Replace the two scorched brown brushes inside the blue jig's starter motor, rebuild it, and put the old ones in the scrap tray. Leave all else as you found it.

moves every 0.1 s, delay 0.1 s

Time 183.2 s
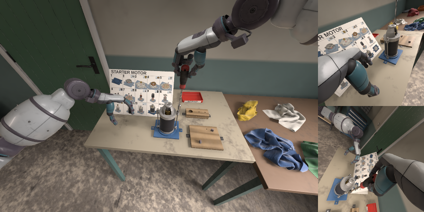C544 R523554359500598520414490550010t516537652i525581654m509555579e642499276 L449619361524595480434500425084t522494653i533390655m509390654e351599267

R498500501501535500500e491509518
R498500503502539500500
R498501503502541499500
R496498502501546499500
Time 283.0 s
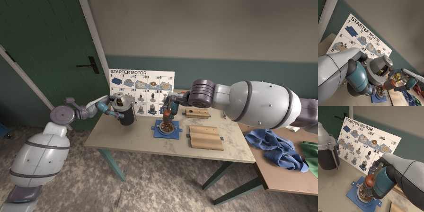C544 R510613360469595495485500599046t520522653i535587654m508590655e638560290 L452606362595529494496492400077t513489653i532394655m508390655e377637237

R500506497e499502500
R501505498e500504499
R501501499e500502499
R501500498e500501500
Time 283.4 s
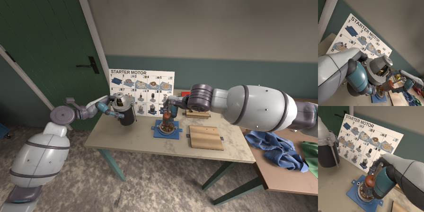C544 R509618360469595495485500599046t520522653i535587654m508590655e637563289 L452606362595529494496492400077t513489653i532394655m508390655e377637237

hold
hold
hold
hold
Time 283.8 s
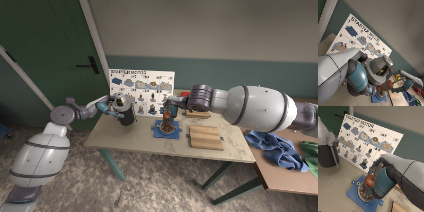C544 R510618360469595495485500599046t520522653i535587654m508590655e637563290 L452605362595529494496492400077t513489653i532394655m508390655e377637237

R500496498
R500493499
R501492500
R502493501
R502497500
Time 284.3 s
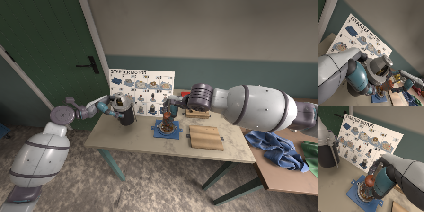C544 R510617360469595495485500599046t520522653i535587654m508590655e637562289 L452605362595529494496492400077t513489653i532394655m508390655e377637237

R501500499e500500500
R501500498
hold
hold
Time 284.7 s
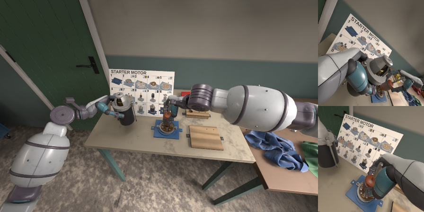C544 R510617361469595495485500599046t520522653i535587654m508590655e637563290 L452605362595529494496492400077t513489653i532394655m508390655e377637237

hold
R500496499
R500493499
R498493498
R496493496t506544486i496477493
R497497496e498499502
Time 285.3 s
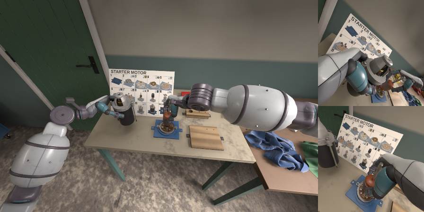C544 R510617360469595495485500599046t519522653i535587654m508590655e637562289 L452605362595529494496492400077t513489653i532394655m508390655e377637237

R499500497e499500500
R501500498e500500499
hold
hold
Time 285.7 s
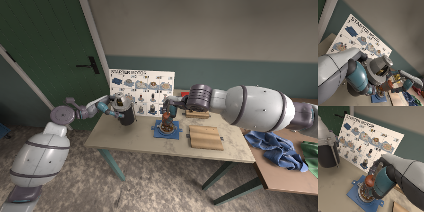C544 R509618360469595495485500599046t520522653i534587654m508590655e637563290 L452606363595529494496492400077t513489653i532394655m508390655e378638237

hold
hold
R500496498
R501493498
R502493497
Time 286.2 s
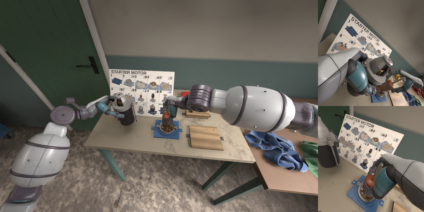C544 R509618360469595495485500599046t520522653i534587654m508590655e637563290 L452606362595529494496492400077t513489653i532394655m508390655e378637237

R504493496
R504496496e503498497
R502500497e501499499
hold
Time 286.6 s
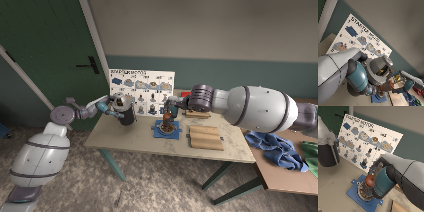C544 R510618360469595495485500599046t520522653i534587654m508590655e638563289 L452606363595529494496492400077t513489653i532394655m508390655e377637237

R500500499
hold
hold
hold
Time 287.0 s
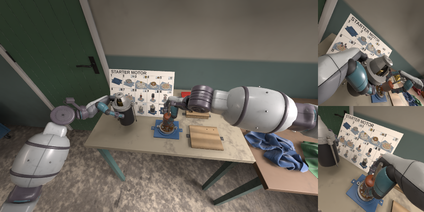C544 R510619360469595495485500599046t520522653i534587654m508590655e638563289 L452606362595529494496492400077t513489653i532394655m508390655e378637237

hold
hold
R501495498
R501497498
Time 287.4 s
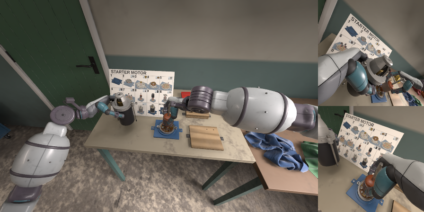C544 R510619360469595495485500599046t520522653i534587654m508590655e638563289 L452606362595529494496492400077t513489653i532394655m508390655e377637237

R501499498
R501501498
R501500498
R501499498
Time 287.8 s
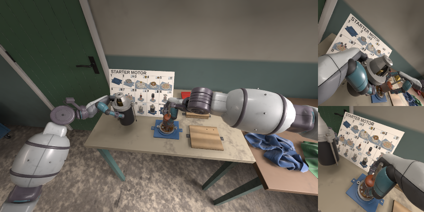C544 R510621360469595495485500599046t520522653i534587654m508590655e637564289 L452606362595529494496492400077t513489653i532394655m508390655e377637237

hold
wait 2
R499495498
R497499498t503534491i498483495m500482494
R497499498t501512499i499494499m500494499
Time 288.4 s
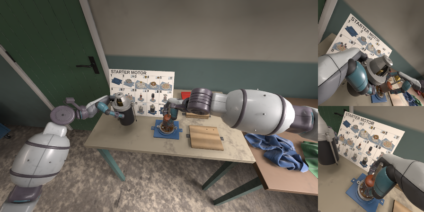C544 R510621360469595495485500599046t520522653i534587654m508590655e637565289 L452606362595529494496492400077t513489653i532394655m508390655e377637237

R499498498t500499500i500501500m500501500
hold
Rt501500500i500501500m500501500
Ri500501500
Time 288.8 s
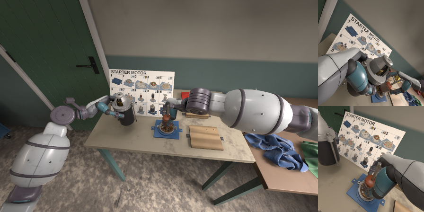C544 R509621360469595495485500599051t520519653i534589655m507592655e637565290 L452606363595529494496492400077t513489653i532394655m508390655e378637237

Rt500498500i500503500m500502500
Rt501496500i500508500m501507500
Rt501494499i500510499m501511499
Rt501494500i500511500m501511500
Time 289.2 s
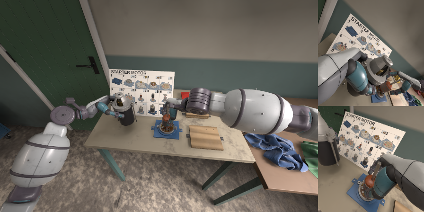C544 R509621360469595495485500599061t521515653i534596655m508598655e637565290 L452606363595529494496492400077t513489653i532394655m508390655e378637237

Rt501493500i500510500m501510500
Rt500496500m501505500
Rt500498500m500501500
hold
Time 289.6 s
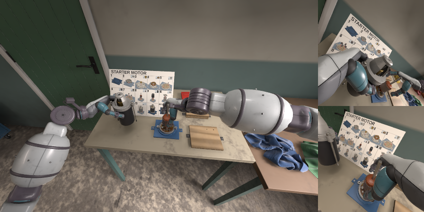C544 R509621360469595495485500599076t521510653i534606655m509607655e637565290 L452606363595529494496492400077t513489653i532394655m508390655e377638237

hold
R500495499 L499492499
R501489499e501492501 L499488499
R502479499e503486501 L500481499
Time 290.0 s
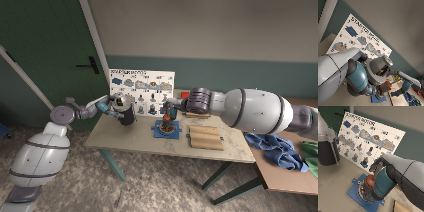C544 R509620360469595495485500599076t521509653i534606655m509606655e637565290 L452605363595529494496492400077t513489653i532394655m508390655e377637237

R505473498e507484498 L500475498
R515474495500498500500e513484490 L501468498
R526481493500496500500e522484479 L502462498
R539492491500494500500e528487468 L505456499
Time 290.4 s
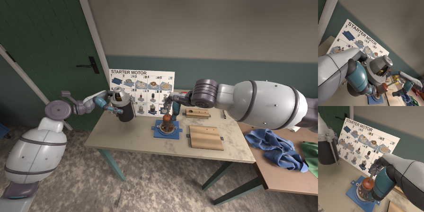C544 R515610358470595495482500598076t521509653i534606655m509606655e642557286 L452594362595529494496492400077t512489653i532394655m508390655e375634242

R547501490500492501500e531489459 L509453499
R552507489500491501500 L515455499
R553508489500491501500 L520458498
R553510488499492500500 L526465497500500501500
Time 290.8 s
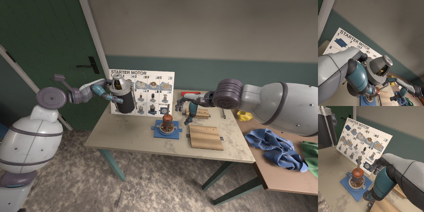C544 R534613355470595492471499596076t521509653i534606655m509606655e654554269 L458578363595530494496492400077t513489653i532394655m508390655e372629252

R553509489499492500500 L532469498
R552509489500491500500e519490460 L537475498e513500528
R552509489500491500500 L541481498e519504527
R550508490500492500500 L544487497e521505525
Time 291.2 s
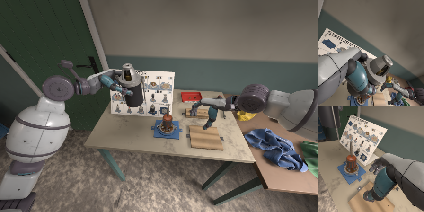C544 R553616351471595489461499592076t521509653i534606655m509606655e660552255 L470569362595530494496492400077t513489653i532394655m508390655e374628261

R545507490500493500500 L545490497500499501500e522505525
R533506492500495500500 L545493497e525507524
R521504494499496500500 L545495498e527507522
R510501497 L543498498e527507520
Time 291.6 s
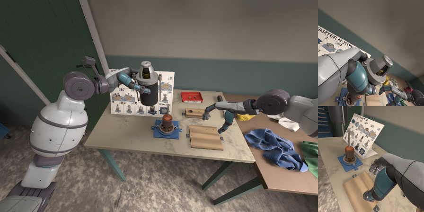C544 R570619348472595486453499588076t521509653i534606655m509606655e665549242 L491567361595531495497492400077t513489653i532394655m508390655e387631273

L540501498e527508515
L534506497e524509508
L528510497e520510501
L519515498501499501500e513511495
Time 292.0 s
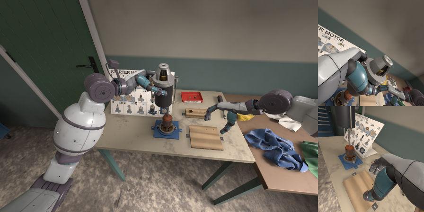C544 R571619348472595485452500588076t521509653i534606655m509606655e665549242 L505570361595531494497492400077t513489653i532394655m508390655e395634277

L513520498e508511489
R500499499 L506524499e502511484
L502526498500500500500e499510481
L500525499e497509481
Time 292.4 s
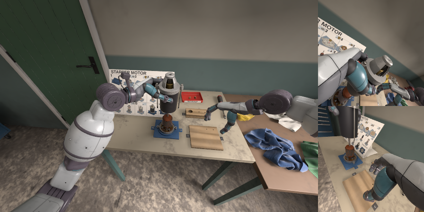C544 R571619348472595485452500588076t521509653i534606655m509606655e665549242 L510580361595531496498493400077t513489653i532394655m508390655e399638273

L499522498e497507483
L499516498e497505487
L499513498e497504490
L499507499e498502494
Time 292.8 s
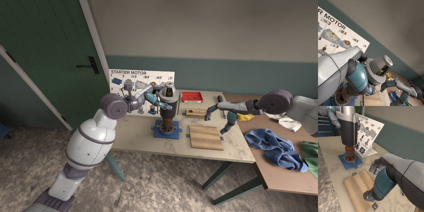C544 R571619347472595485452500588076t521509653i534606655m509606655e665549242 L510591361595531495498492400077t513489653i532394655m508390655e399642264

L499503499e498501496
L499499499e498500499
Le498500501
hold
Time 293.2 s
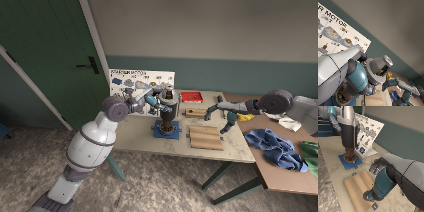C544 R571619348472595485452500588076t521509653i534606655m509606655e665549242 L510593361595531495498492400077t512489653i532394655m508390655e398642263

hold
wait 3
R500500500
hold
hold
